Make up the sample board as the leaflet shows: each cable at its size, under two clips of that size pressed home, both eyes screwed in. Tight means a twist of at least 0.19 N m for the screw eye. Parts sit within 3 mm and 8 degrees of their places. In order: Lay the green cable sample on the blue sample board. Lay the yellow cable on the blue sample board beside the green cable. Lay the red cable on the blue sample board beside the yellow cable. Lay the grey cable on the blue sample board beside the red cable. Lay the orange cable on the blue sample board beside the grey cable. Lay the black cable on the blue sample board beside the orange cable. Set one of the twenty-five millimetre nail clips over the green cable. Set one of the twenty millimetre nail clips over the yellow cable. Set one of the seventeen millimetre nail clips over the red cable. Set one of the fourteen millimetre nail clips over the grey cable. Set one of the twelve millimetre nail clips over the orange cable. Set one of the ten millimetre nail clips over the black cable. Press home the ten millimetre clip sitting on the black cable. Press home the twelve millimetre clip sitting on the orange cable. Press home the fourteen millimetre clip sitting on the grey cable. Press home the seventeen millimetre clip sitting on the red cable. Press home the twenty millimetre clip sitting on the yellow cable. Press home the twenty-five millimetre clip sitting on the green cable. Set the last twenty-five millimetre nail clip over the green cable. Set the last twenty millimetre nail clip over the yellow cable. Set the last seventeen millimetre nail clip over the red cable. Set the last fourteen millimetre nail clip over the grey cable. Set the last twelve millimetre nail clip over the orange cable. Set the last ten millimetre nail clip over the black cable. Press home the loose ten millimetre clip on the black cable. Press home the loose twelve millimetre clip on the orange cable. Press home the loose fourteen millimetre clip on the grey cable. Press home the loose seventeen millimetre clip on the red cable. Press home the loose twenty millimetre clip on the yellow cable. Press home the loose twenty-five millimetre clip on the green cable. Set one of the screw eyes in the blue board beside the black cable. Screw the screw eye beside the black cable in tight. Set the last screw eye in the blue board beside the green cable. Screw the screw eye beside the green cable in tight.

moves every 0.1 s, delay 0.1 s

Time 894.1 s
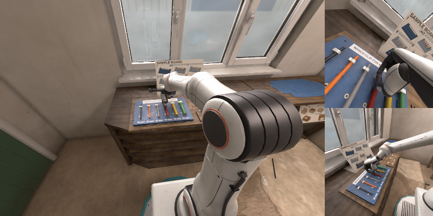C542 R502633411500600501486499599000t524557654i527572655m509564589r486561579l468559572e533536283 E493542

R500514498t501505498i501496499m500499502r500499502l501499502
Rt501507498i501496499m500499502r500499502l501499502
Rr501500500l501500500
Rm500500499r500501499
R499511498
R499501498r499500499
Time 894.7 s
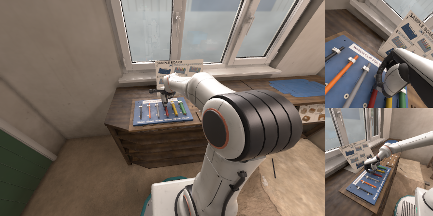C542 R502633411499600501486499599000t525556653i528572654m510563590r486561580l469559572e532536283 E493542

R501491499
R513484501i500495498
R526483502m500501500
R533493503
R531504504
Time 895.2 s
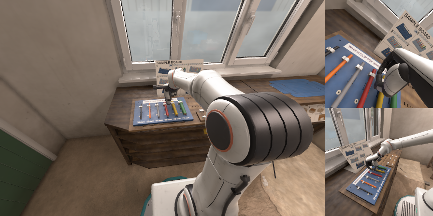C542 R511628412500600500486500599000t524557654i527573656m510564589r485561580l469559572e534536281 E493542

R520512502
R507514500
R500514499t501504498i501496498m500500498r500501498l500501499
R500514498t500501500i500500501m499500500r500501500l500501500
R500514498t501503499i501498500m500499503r500499502l501499502
